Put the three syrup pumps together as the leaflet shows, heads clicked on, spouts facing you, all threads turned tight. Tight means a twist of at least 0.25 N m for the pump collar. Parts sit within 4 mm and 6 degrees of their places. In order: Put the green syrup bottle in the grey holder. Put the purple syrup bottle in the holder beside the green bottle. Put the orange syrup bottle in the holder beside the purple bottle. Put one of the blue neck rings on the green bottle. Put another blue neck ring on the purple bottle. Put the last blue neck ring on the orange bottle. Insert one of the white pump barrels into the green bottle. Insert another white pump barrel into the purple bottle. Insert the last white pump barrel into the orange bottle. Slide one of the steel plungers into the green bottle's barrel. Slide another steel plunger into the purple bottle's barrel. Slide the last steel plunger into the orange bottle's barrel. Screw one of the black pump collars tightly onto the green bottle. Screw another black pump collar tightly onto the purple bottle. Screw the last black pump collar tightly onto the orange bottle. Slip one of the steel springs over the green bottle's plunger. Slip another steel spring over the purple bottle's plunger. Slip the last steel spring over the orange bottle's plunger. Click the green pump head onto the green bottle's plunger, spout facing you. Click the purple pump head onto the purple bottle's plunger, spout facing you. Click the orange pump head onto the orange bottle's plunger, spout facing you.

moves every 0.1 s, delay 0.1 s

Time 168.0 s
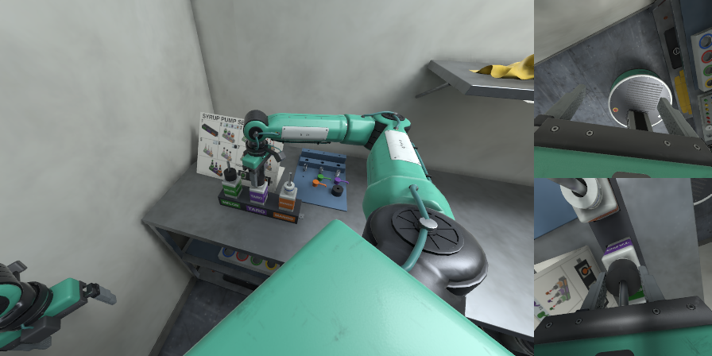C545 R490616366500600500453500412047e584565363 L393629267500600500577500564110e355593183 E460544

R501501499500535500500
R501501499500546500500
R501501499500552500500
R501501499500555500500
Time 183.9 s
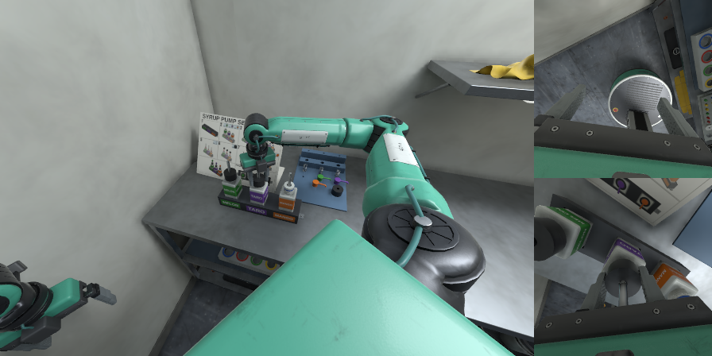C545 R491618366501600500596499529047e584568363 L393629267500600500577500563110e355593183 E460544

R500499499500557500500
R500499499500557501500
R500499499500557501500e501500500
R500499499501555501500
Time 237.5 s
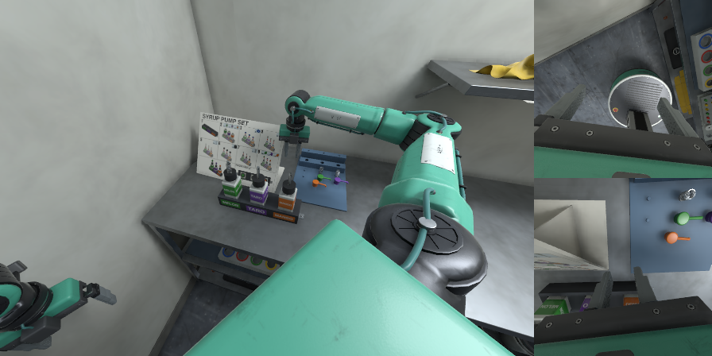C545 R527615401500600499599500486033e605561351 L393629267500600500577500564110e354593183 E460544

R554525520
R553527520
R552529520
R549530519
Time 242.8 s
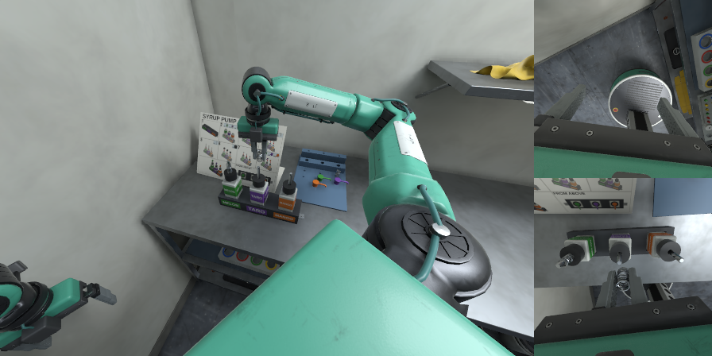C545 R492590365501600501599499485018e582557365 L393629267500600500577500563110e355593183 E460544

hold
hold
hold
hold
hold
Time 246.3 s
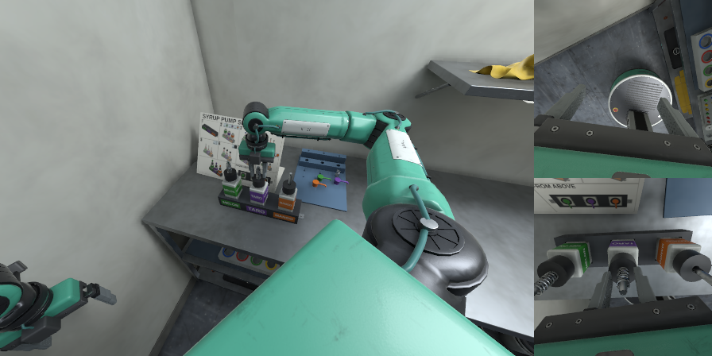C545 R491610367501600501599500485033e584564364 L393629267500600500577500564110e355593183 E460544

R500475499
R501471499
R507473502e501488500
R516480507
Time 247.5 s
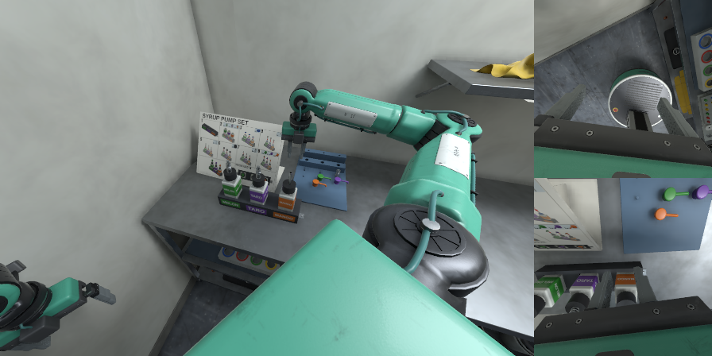C545 R528604386500600501599500485033e610558347 L393628267500600500577500564110e354593183 E460544

R551528521
R550529521500499500500
R549529521
R549530521500500500500
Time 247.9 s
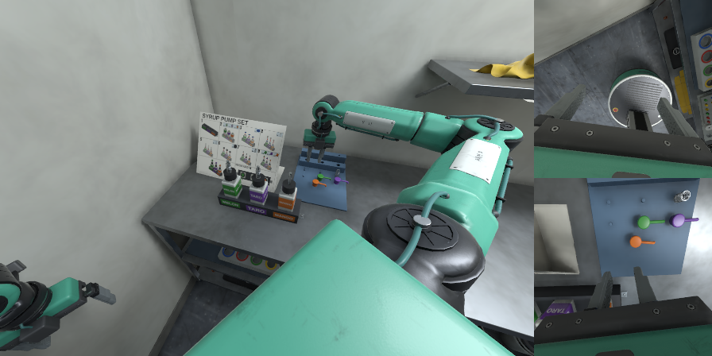C545 R549617395500600500599500486033e621556336 L393628267500600500577500564110e354593184 E460544

R548530521
R548531520
R548531520
R547530520
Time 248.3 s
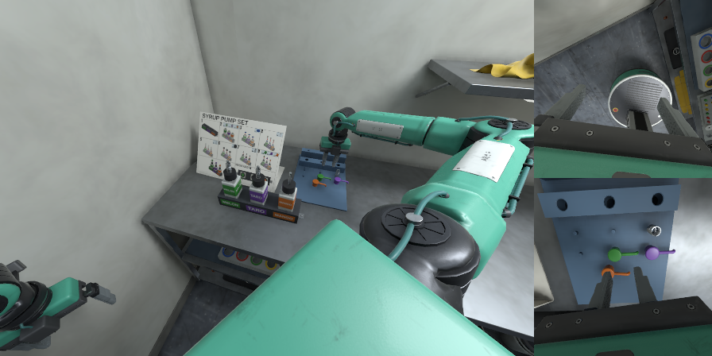C545 R570631404500600499599500486033e624554331 L393628267500600500577500564110e354593184 E460544

R540525516
R528518511
R516510506
R506503502
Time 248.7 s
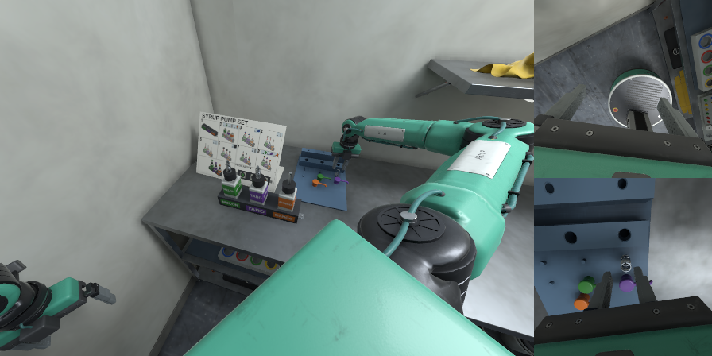C545 R585641411500600499599500486033e624554331 L393628267500600500577500564110e354593183 E460544

hold
R500498499
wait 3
R499498499
hold
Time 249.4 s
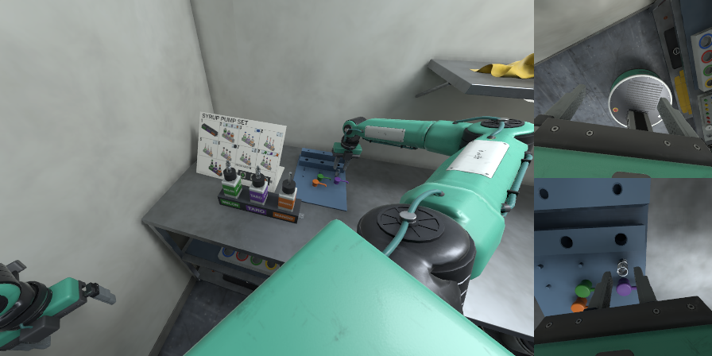C545 R586641412500600500599500486033e624554332 L393628267500600500577500564110e354593183 E460544

R499498498
hold
hold
R500506499
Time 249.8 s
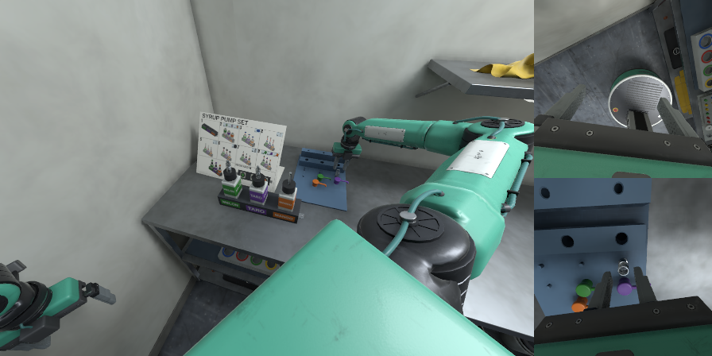C545 R585641411500600500599500486033e624554332 L393628267500600500577500564110e354593183 E460544

R500514499
R500520499
R500520499500500499500
R500513499
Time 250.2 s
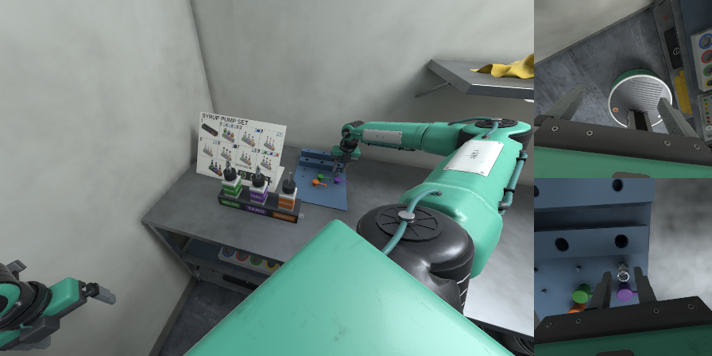C545 R586647412500600500599500486033e623555333 L393628267500600500577500564110e354593184 E460544

R500506498
hold
hold
R500499499
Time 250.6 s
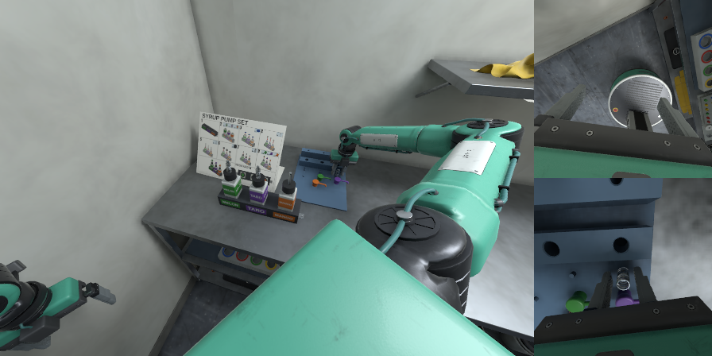C545 R585651411501600500599499486033e622556334 L393628267500600500577500563110e354593183 E460544

R500499499500500500483
hold
hold
hold
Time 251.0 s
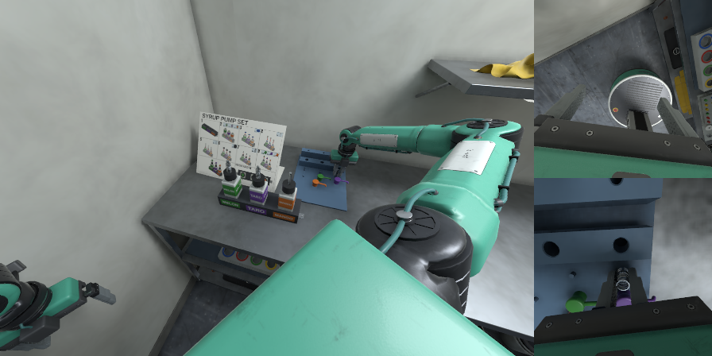C545 R586651411501600500599499486018e622556335 L393628267500600500577500564110e354593183 E460544

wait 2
R499489498
R496478496
R487466489
R476458482
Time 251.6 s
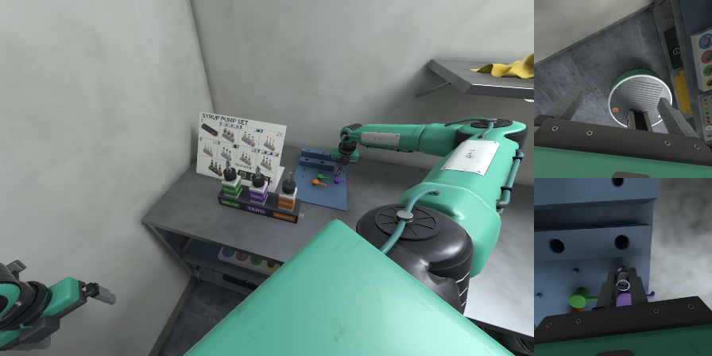C545 R585647411501600500599499486018e623555333 L393628267500600500577500564110e354593183 E460544

R467454476e508497490
R463454472e507501492
R461455470
R461457469
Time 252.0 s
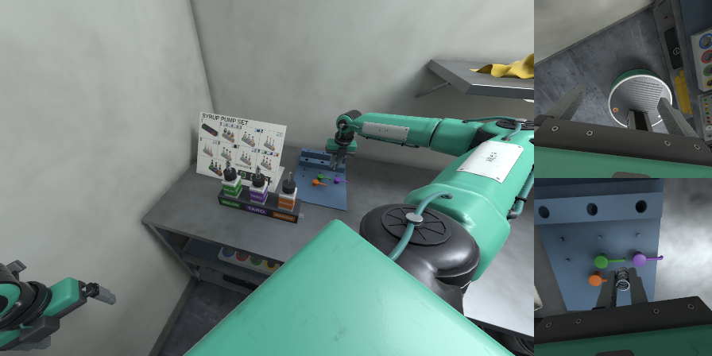C545 R572629402501600500599499486018e627553328 L393628267500600500577500564110e354593184 E460544

R460459467
R459459466
R458462465
R458463464
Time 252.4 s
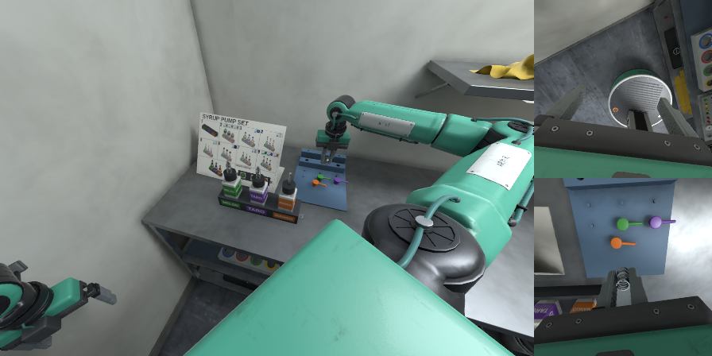C545 R556612389501600501599499486018e627554328 L393629267500600500577500564110e354593184 E460544

R457464463
R456466462
R455469461
R454473461499501501500
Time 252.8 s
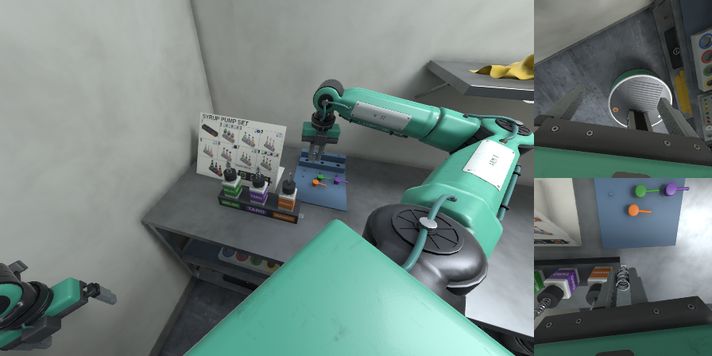C545 R538597374501600501599499485018e622555335 L393629267500600500577500564110e354593184 E460544

R458482464
R463491467
R475502477
R487508488
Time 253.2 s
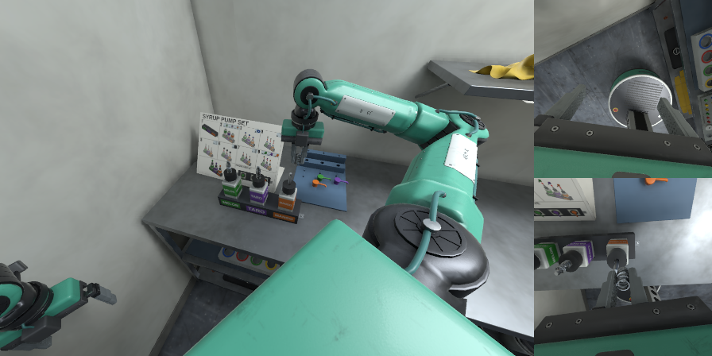C545 R521589360501600501599499484018e611557347 L393629267500600500577500563110e355593184 E460544

R496507495
hold
hold
hold
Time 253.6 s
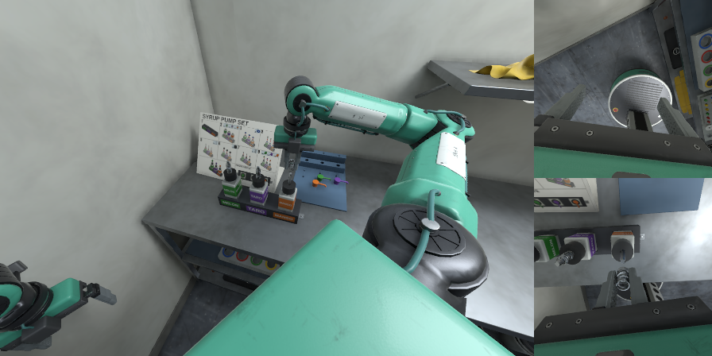C545 R517592357500600500599500485018e608558349 L393629267500600500577500563110e354593183 E460544

hold
hold
R501499499
R501500499
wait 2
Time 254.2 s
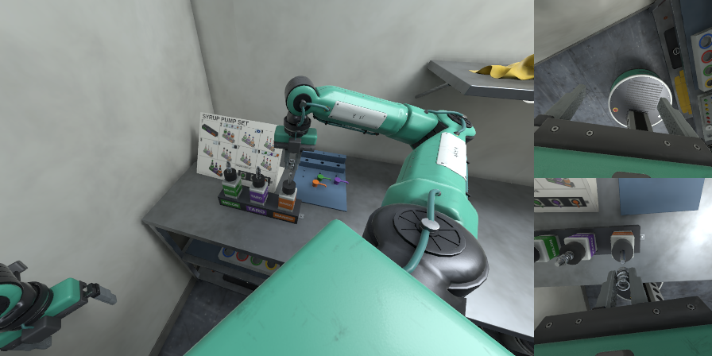C545 R518592357500600500599500485018e608558349 L393629267500600500577500564110e354593183 E460544

hold
R501504501
R501509504
R501512504
R501512502
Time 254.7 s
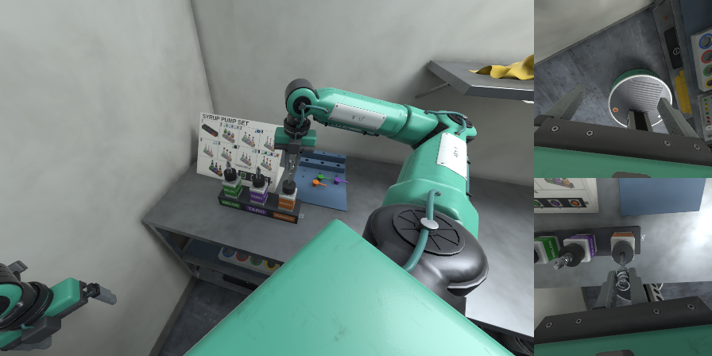C545 R518594358500600500599500485018e609558348 L393629267500600500577500564110e355593184 E460544

R501513500
R500515499
R500522499
R500526499
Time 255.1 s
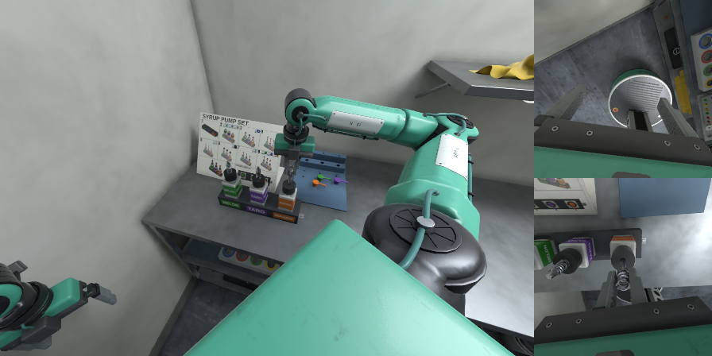C545 R518600359500600500599500485018e610559348 L393629267500600500577500564110e354593183 E460544

R500522499
R500514499
R501506499
hold
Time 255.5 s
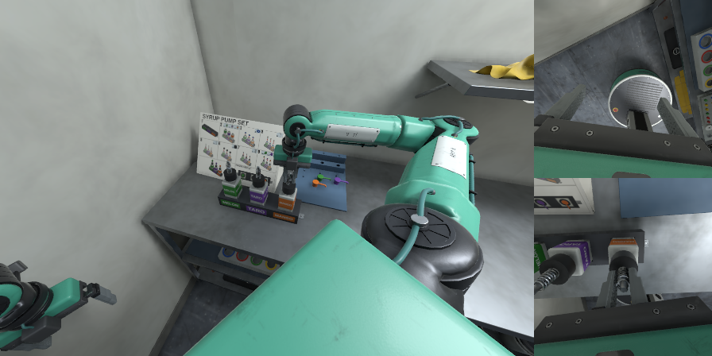C545 R518610359500600500599500485018e610560347 L393629267500600500577500564110e354593183 E460544

hold
hold
R500499499500500500515
hold
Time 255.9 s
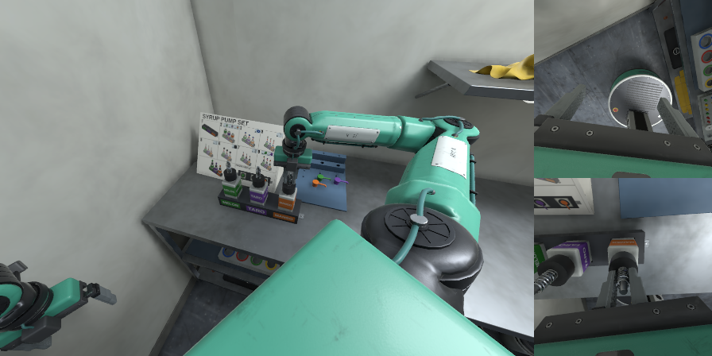C545 R518610359500600500599500485020e611560347 L393629267500600500577500564110e354593183 E460544

hold
hold
R500493498
R500482498
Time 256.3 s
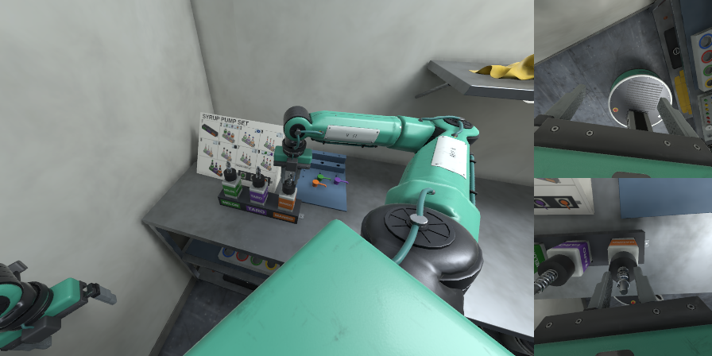C545 R518610359500600500599500485033e610560347 L393629267500600500577500564110e354593183 E460544

R501473499e498494503
R501469500500499500500
R507474507501494500500
R516484518500487500500
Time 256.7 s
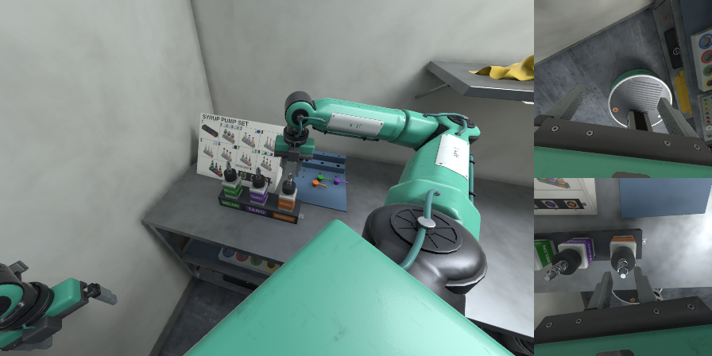C545 R518599359500600500599500486033e610559347 L393629267500600500577500564110e355593183 E460544

R525498528500479500503
R532514536500471500500
R537527538500465500503
R537536537500461500500
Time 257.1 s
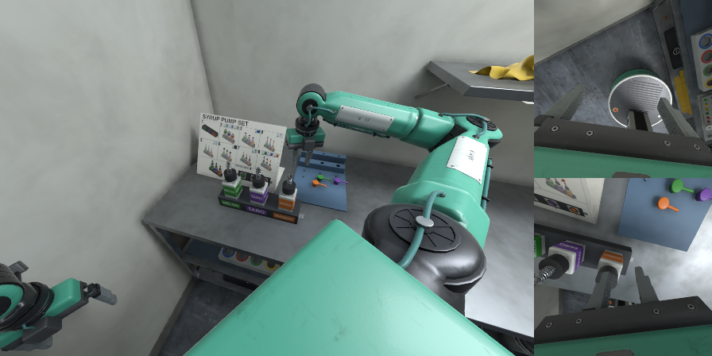C545 R529601372500600499598500521039e616557342 L393629267500600500577500564110e355593183 E460544

R536542536501460500503e512499487
R535545534501460500500e508501492
R535546532501459500500e504501496
R534546532501459500500e501501500
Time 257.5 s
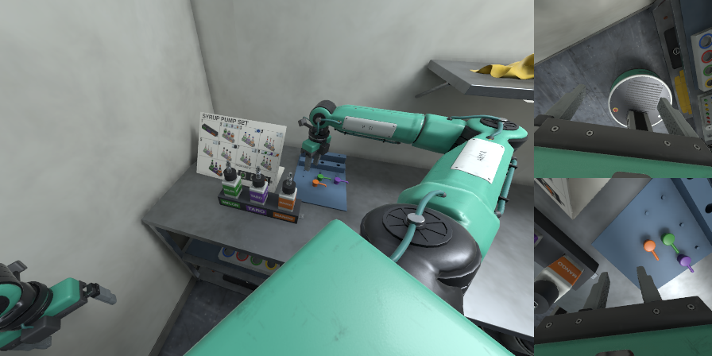C545 R545619388500600499570501571042e621555335 L393629267500600500577500563110e354593183 E460544

R533546532501460500500e497503504
R533546531501461500500e494505507
R528540526501466500503
R521530519501474500500
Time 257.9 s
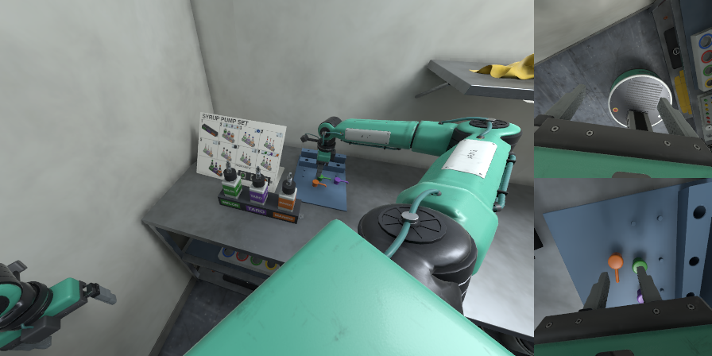C545 R559639401501600499520501598042e621556336 L393629267500600500577500563110e354593183 E460544

R512517511500484500500
R504506504500493500500
hold
hold
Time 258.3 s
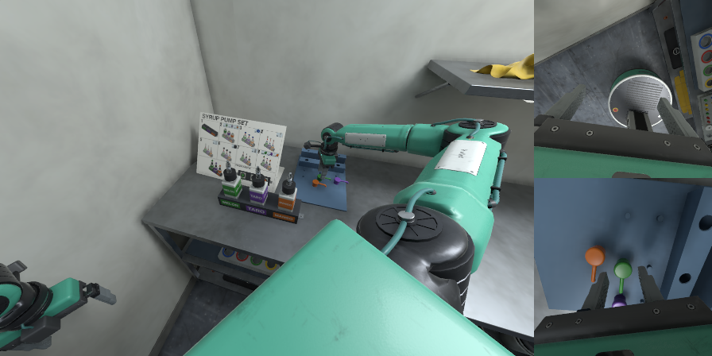C545 R563646405500600499501501600045e619558338 L393629267500600500577500564110e354593183 E460544

hold
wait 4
R499498498
hold
hold
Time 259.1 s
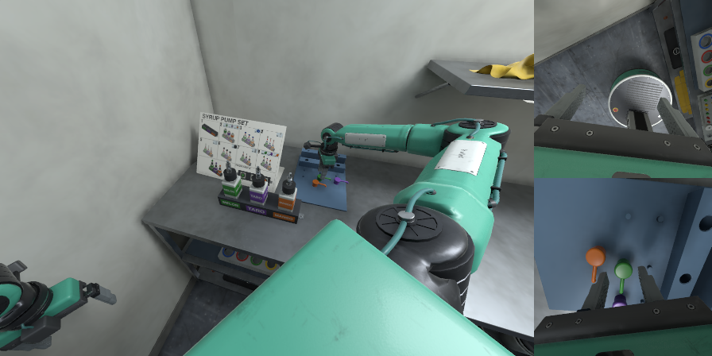C545 R563646405501600499501501600045e619558338 L393629267500600500577500564110e354593183 E460544

R500498499
hold
R500500499
R500509499501500500500
R500517499
R500516499
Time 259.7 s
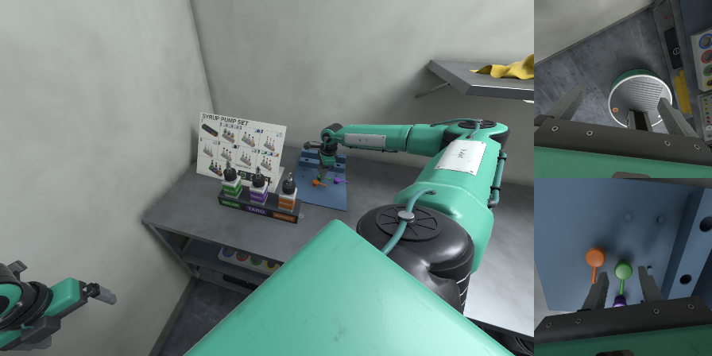C545 R563647405501600499501501600045e619558338 L393629267500600500577500564110e354593183 E460544

R500511499
hold
R500500499
hold
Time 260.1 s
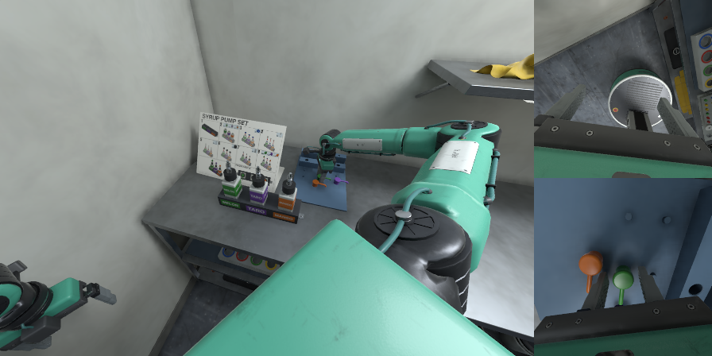C545 R563653405501600500501500600045e618559339 L393629267500600500577500564110e354593183 E460544

R500499499501500500473
hold
R500498498500500500500
hold
